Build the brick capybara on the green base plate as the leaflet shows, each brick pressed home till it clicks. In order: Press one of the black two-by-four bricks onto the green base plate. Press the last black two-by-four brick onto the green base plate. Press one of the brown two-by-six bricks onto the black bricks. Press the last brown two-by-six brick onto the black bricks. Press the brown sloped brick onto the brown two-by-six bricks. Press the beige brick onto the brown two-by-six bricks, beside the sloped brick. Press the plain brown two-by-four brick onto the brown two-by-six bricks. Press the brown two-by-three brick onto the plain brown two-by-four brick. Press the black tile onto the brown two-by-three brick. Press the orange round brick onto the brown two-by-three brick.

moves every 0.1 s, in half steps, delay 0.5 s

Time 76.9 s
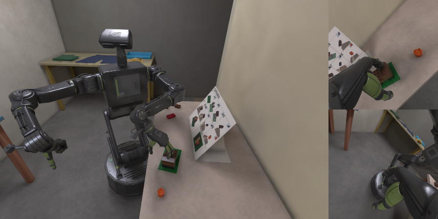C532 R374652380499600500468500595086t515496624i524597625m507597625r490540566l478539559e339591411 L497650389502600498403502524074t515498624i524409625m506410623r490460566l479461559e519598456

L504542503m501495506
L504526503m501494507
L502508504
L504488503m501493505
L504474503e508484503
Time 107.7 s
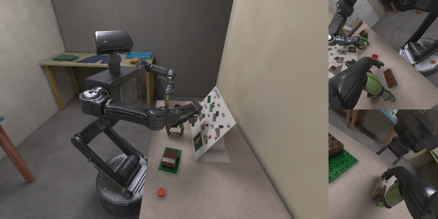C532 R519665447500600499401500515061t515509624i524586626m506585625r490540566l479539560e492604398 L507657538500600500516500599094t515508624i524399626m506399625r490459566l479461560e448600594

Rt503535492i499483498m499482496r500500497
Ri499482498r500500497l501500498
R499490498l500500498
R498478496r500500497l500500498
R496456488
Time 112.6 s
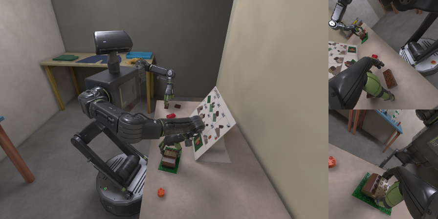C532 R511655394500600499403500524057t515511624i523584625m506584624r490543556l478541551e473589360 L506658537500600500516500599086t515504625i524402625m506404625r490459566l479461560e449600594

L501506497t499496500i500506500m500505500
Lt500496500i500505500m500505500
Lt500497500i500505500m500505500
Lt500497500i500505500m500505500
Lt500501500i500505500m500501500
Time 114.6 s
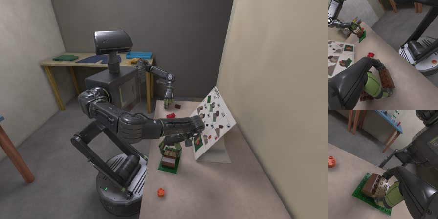C532 R511655394500600499403500524057t515511624i523584625m506584624r490543556l478541551e473589360 L506665536500600500516500599058t515492625i524420625m507420625r490460560l479460554e451600594

R501508497t500498500i500502500m500502500 L501468497e492508497
R501502497t500496500i500504500m500504500 L503446496
R499498498t500488499i500510500m500510500r500499502l500499502 L506432490500492500500r500499499
Rt500488500i500512500m500513501r500497503l500499504 L511426481500484500500
R500492500t500493500i500506500m500507501r500498506l500499503 L522430467500478500500
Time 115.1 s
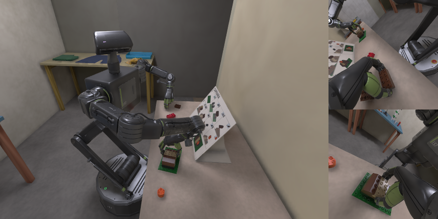C532 R511655394500600499403500524059t516510624i524584625m507584624r490543556l478541551e473589360 L506664536500600500516500599058t515492625i524420625m506420625r490459557l479459552e451600594

R500482500t500499500i500499500m500499500r500499504l501498503 L537444448500474500500
R498470492500504500500t500502500l501498503 L547462429498474501500e572494500
R495458480500510500500r500500502l501499503 L556482414498474501500e590490497
R488462457500514500500r500500502 L559494408500474500500
R480478429500518500500r500500502l500500502e460486464 L557498404500474500500
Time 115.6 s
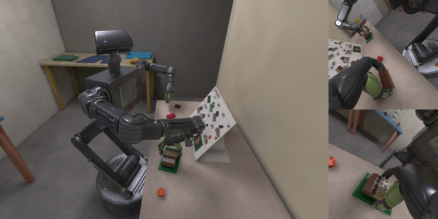C532 R511654394500600499403500524084t515498624i523597625m507597625r490541559l478540555e473588360 L509647532500600500505500600058t515492625i524420625m506420625r490457556l478458551e451600594

R476492407500522500500r500500502e450494458 L552498403499472498500
R474498394500522500500r500500502e448502459 L548498403499472498500
R471504392500522500500r500500502e448502463 L541498403499474498500
R471506392500522500500 L536500406499474498500
R473520402500520500500 L529500405500472500500
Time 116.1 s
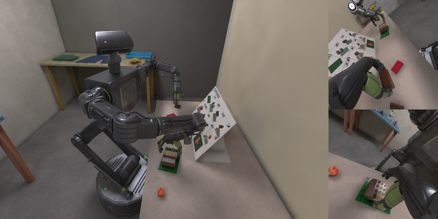C532 R509646388499600499405500531079t515500624i523593625m506593625r490540563l479539558e469585356 L522642512499600500483499599058t515492625i524420625m506420625r490457556l478458551e470597593

R480540423500520500500 L522498404500472500500
R486548449500516500500 L514500403499472498500
R490536476498510501500 L506500405499472498500e580486413
R495518494 L497498403498472501500e574480403
R498504501 L490496404500474500500e568486390
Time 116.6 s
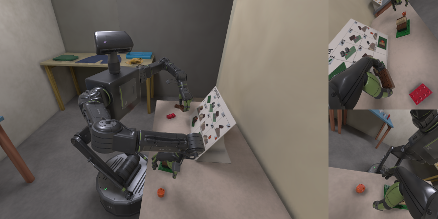C532 R503647359499600499414500551079t515500624i523593625m506593625r490540566l478538559e455585346 L534642486499600500459499591058t515492625i524420625m506420625r490457556l478458551e499592582

R499500503 L483498403500474500500e560496387
L476498402497472499500e549496379
L468500404499472498500e539492371
L463498402500474500500
L457496401500474500500
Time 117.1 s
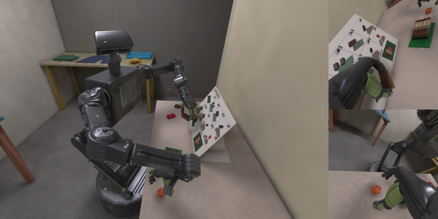C532 R500657349499600499419499559078t515500624i523593625m506593625r490540566l478538559e452590344 L537642457499600501436499577058t515492625i524420625m506420625r490457556l478458551e526587553

L452498403500472500500
L448498405500472500500e489500360
L447498408498474501500e474494368
Re503494501 L450498418497474499500e466496383
L457500432499474498500
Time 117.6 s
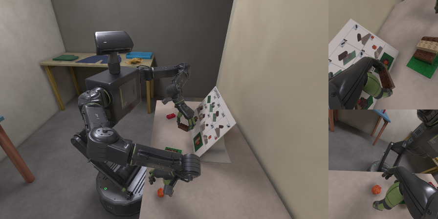C532 R500656349499600499419500559078t515500624i523593625m506593625r490540566l478538559e452591344 L530642433500600500420499560058t515492625i524420625m506420625r490457556l478458551e534586525

L469498451500476500500
L480506474500480500500
L490508489497486499500
L496510497
L500508500500498500500
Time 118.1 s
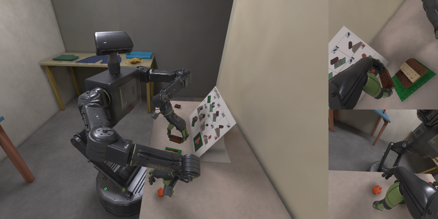C532 R500656349499600499419499559078t515500624i523593625m506593625r490540566l478538559e452590344 L517642408500600500407500537058t515492625i524420625m506420625r490457556l478458551e530586488

hold
hold
hold
hold
hold
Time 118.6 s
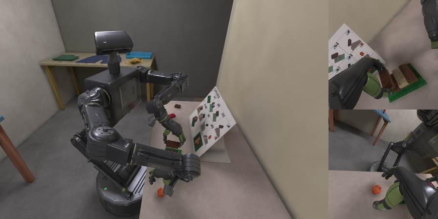C532 R500656349499600499419500559078t515500624i523593625m506593625r490540566l478538559e452589344 L513644402500600500403500524058t515492625i524420625m506420625r490457556l478458551e525588476

R498496505 L496498506
L496496509
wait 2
R499498503
hold
Rt500507500i500495500m500495500 L498498501
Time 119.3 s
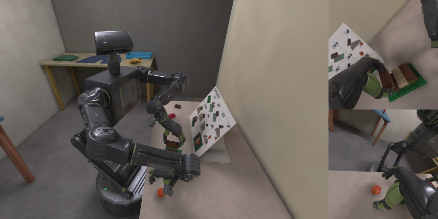C532 R500656350499600499419499559078t515500624i523593625m506593625r490540566l478538559e452589344 L513645403500600500403500525058t515492625i524420625m506420625r490457556l478458551e525588476

L499500498500502500500
Rt500507500i500495500m500495500 L498502496
Ri500499500m500499500 L498502496500502500500
Rt500510500i500495500m500496500r500500499l501501499 L499508498
Rt500503500i500498500m500499500r500499500l500501500 L498520501e501532497
Rt500499500i500498500m500498500r500500501l500500501 L499530503e502542499
Rr500500501l500500501e500506500 L501532502e499534498
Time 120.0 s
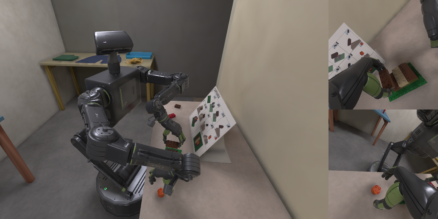C532 R500656350499600499419500559068t515506624i523589625m506589625r490540566l478538559e452589344 L513645402500600500403500525058t515492625i524420625m506420625r490457556l478458551e525588476

L498526501e499522498
Re500498500 L498512501e499516498
L499508503e497522499
hold
hold
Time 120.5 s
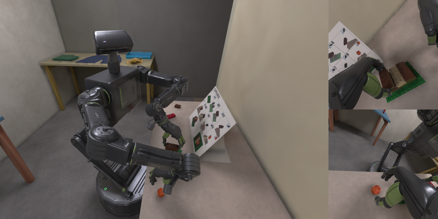C532 R500657350499600499419499559061t515510624i523586625m506586625r490540566l478539559e452590344 L513650401500600500403500526058t515492625i524420625m506420625r490457556l478458551e525595476

hold
hold
L499506503t503464493i499518497
L499512503t503463493
L499518503
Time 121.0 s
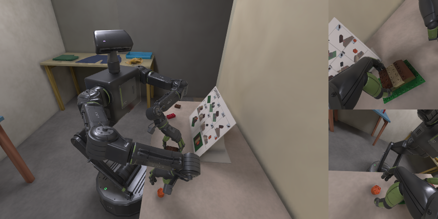C532 R500656350499600499419499559062t515508624i523586625m506586625r490540566l479539560e452589344 L513653401500600500403500526058t515492625i523420625m506420625r490457556l478458551e524598475

L499522503e499524503
L497526504e496534502
L497526504e496532502
L497526504e496524500
hold
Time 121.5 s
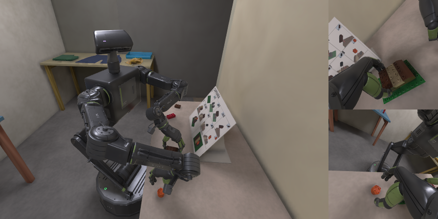C532 R500656350499600499419500559062t515508624i523586625m506586625r490540566l479539560e452589344 L513653401500600499403500526057t515493625i524420625m506420625r490457556l478458551e524599475

L497526504
hold
hold
L497518504t501480498i499509499m500509498
L497508504t500499500i500501500m500501500
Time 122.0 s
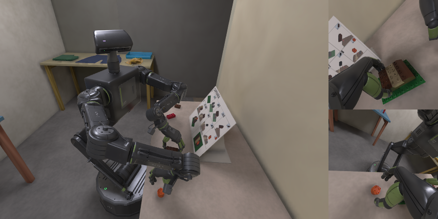C532 R500656350499600499419500559062t515508624i523586625m506586625r490540566l479539560e453589344 L513654401500600499403500525057t515493624i524421625m506421624r490457556l478458551e524603476

L497504504t500502500i500498500m500498500
L496498504t500504500i500496500m500496500
L496496504t500507500i500488500m500489500r500501502l500501502
Lt500505500i500487500m500488501r500503503l500501504
Lt501500500i500493500m500492501r500502506l500501503
L500496504r500501504l501502503
L501498511500492500500m500501500l501502503
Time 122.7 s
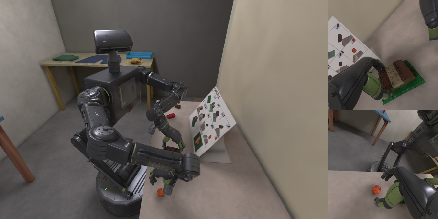C532 R500657350499600499419499559062t515508624i523586625m506586625r490540566l479539560e452589344 L513654401500600500403500526062t514496624i524419625m506419624r490457556l478458551e524603476

L501498520500482500500r500500502l501501503
L503498541500476500500t500499500r500500502
L507498564500472500500r500500502l500500502e516492528
L510498587500470500500r500500502e528460542
L513498603500470500500r500500502e530440552
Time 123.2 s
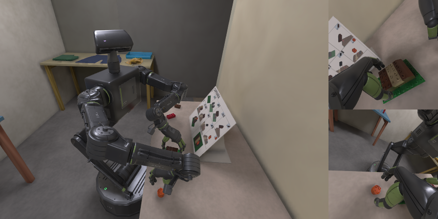C532 R500656350499600499419500559062t515508624i523586625m506586625r490540566l479539560e452589344 L513654401500600500403500525076t515499624i524408625m506408625r490460562l478461556e524603476

Re503502501 L513498612500470500500r500500502l500500501e528438560
L514496614500470500500e522430563
L513498616501470502500e518442567
L513498616501470502500e513460572
L512500615503470501500e512482577
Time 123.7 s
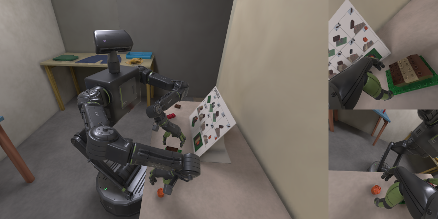C532 R500656350499600499419500559062t515508624i523586625m506586625r490540566l479539560e452589344 L514654414500600500400500504075t515498624i524408625m506409625r490460564l478461559e527600482

L514500614503470501500e511496584
L515498615501470502500e505502596
L515500615500470500500e500502603
L513502616502470499500e492504605
L514498614502470499500e484500611
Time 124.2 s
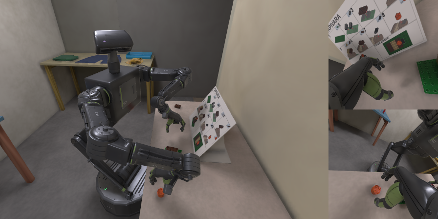C532 R500657350499600499419499559062t515508624i523586625m506586625r490540566l479539560e452589344 L518654445500600499403500476075t515498624i524408625m506409625r490460566l478461560e534585500

L514500614501470502500e471498613
L515500615500470500500
L514498614502470499500
L514500614503470501500
L516500613500470500500
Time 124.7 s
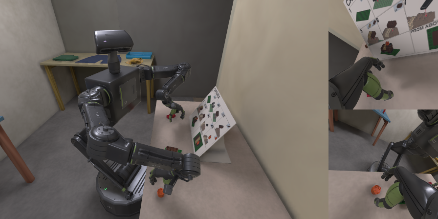C532 R500656350499600499419499559062t515508624i523586625m506586625r490540566l479539560e452589344 L523654479500600499415500447075t515498624i524408625m506409625r490460566l478461560e533585533

L512500615500470500500
L511498606502470499500
L509498594502470499500
L506498571502470499500
L505498547502472499500
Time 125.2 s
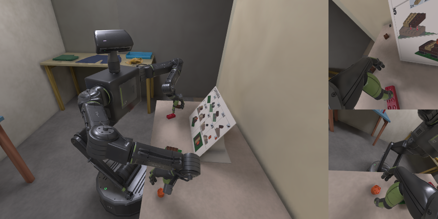C532 R500656350499600499419500559062t515508624i523586625m506586625r490540566l479539560e452589344 L527655509499600500433499426075t515498624i524408625m506409625r490460566l478461560e517588566

L503500523502482499500
L499500507500492500500
L498498501
hold
hold
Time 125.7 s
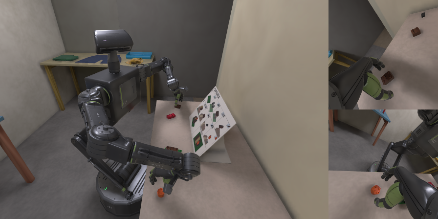C532 R500656350499600499419500559062t515508624i523586625m506586625r490540566l479539560e452589344 L530655534500600500456500410075t515498624i524408625m506409625r490460566l478461560e498591582

hold
hold
L497498499
L496498497
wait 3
L500508500t500494500i500506500m500505500
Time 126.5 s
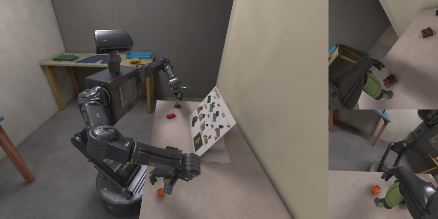C532 R500656350499600499419500559062t515508624i523586625m506586625r490540566l479539560e452589344 L530655535500600500462500408075t515498624i524408625m506409625r490460566l478461560e498592582

L501520502
L502530504t500494500i500506500m500505500
L501534502500498500500t500495500i500506500m500505500
L500530500t500495500i500506500m500505500
L498522501t500495500i500505500m500505500
L498510501t499496500i500505500m500505500
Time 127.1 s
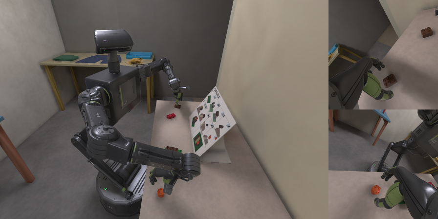C532 R500656350499600499419500559062t515508624i523586625m506586625r490540566l479539560e452589344 L530656535500600500462500408069t515495624i524411625m506411625r490460566l478461560e499592582

Lt499496500i500505500m500505500
Lt500496500i500505500m500505500
Lt500496500i500504500m500505500
Lt500496500i500504500m500505500
Lt500496500i500504500m501505500
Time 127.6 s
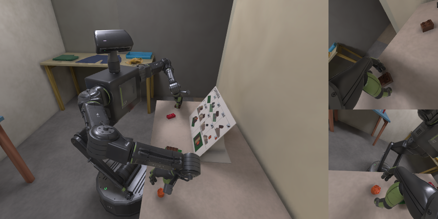C532 R500656350499600499419500559062t515508624i523586625m506586625r490540566l479539560e452589344 L531664535500600500463500407055t516488624i524419625m506418625r490460566l478461560e501593581

Lt500496500i500504500m501505500
Lt500496500i500504500m500505500
Lt500496500i500504500m500505500
Lt500496500i500504500m500505500
Lt500496500i500504500m500505500
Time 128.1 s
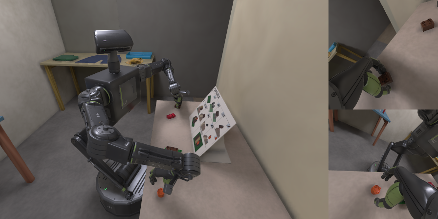C532 R500656350499600499419500559062t515508624i523586625m506586625r490540566l479539560e452589344 L531664535500600500463499407040t515482624i524427625m506427625r490460566l478461560e501593581

Lt500501500i500504500m499500500
Lt500496499i500501500m500502499
Lt501487498i499504499m500505498r500500498l501499498
Lt502479495i499506498m500509497r500500497
Lt502479494i499508497m499510496l501499497
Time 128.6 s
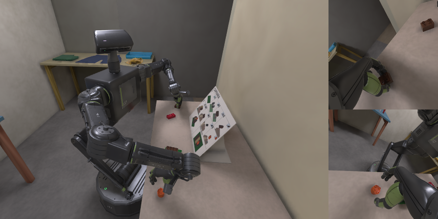C532 R500656350499600499419500559062t515508624i523586625m506586625r490540566l479539560e452589344 L531664535500600500463500407029t515478624i524433625m507434626r490460566l478461560e501593581

Lt501480494i499510497m499512496r500500497
L498490501i499511497r500500497l501500498
L498478501r500500497l500500498
L497458499t501480495m500511496r500500497l500500498
L497440499
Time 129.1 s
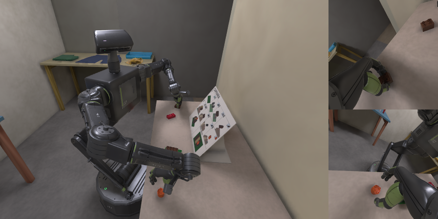C532 R500656350499600499419500559062t515508624i523586625m506586625r490540566l479539560e452589344 L531664535500600500463499407027t515475624i523433625m506434625r490460564l479460557e501593581

L497430499i499509498r500499497l500499498
L499430498500502500500
L498440492500508500500
L496452487500512500500r500499498l500499498
L496456487500514500500
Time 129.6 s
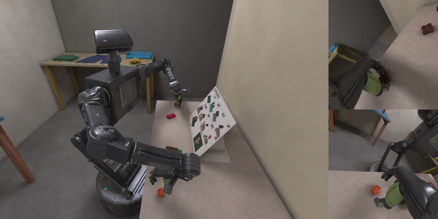C532 R500656350499600499419500559062t515508624i523586625m506586625r490540566l479539560e452589344 L531656535500600500463500407026t515476624i524434625m506435625r490460560l479460554e499592582

L495448471500518500500e513460487
L491436446500522500500r499499499e534430470
L488434423500524500500e549414451
L486440409500526500500e556412432
L483456399499528498500e557418418
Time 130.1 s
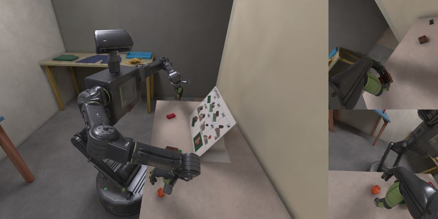C532 R500656350499600499419500559062t515508624i523586625m506586625r490540566l479539560e452589344 L531642533500600500457499410026t515476624i524434625m506435625r490459557l478459552e497590583

L484478396499528498500e556430407
L484492396498528501500e546430399
L486496395498526501500e536432393
L484498396498526501500e531448393
L484500396498528501500
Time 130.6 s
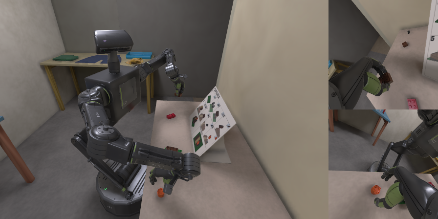C532 R500656350499600499419500559062t515508624i523586625m506586625r490540566l479539560e452589344 L528627516500600500438500422026t515476624i524434625m506435625r490458556l478458551e507572573

L484498396497528499500
L485498398497528499500
L483498399498528501500
L484498401498526501500e505492411
L484498401498526501500e498494416
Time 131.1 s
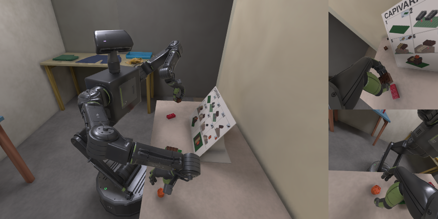C532 R500656350499600499419500559062t515508624i523586625m506586625r490540566l479539560e452589344 L524626485500600501419501442026t515476624i524434625m506435625r490458556l478458551e520552539

L486498400498528501500e496500419
L487498402497528499500e497510423
L485498402497526499500e500520424
L485498402499526498500
L487498402499528498500
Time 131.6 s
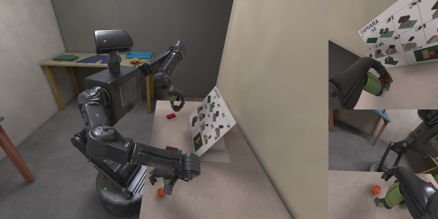C532 R500656350499600499419500559062t515508624i523586625m506586625r490540566l479539560e452589344 L520626457500600501407500464026t515476624i524434625m506435625r490458556l478458551e523550513

L485498402498528501500
L485498402498526501500
L488504408497526499500
L488516419497528499500e498550447
L493536436499528498500t502479494i499510497r500499500e513576460
